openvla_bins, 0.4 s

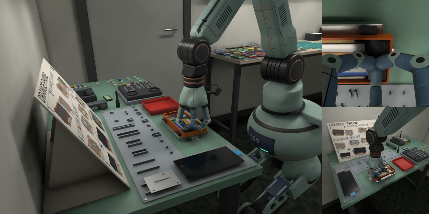R 106 71 784, 4 93 38, -13 38 -92, 0, tips 0 -7 132, 7 5 132, -6 4 132. Base. Camera 394, -4 -92 -38

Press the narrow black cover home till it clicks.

128 130 129 128 128 128 0 128 128 128 128 128 128 128 128 128 128 128 128
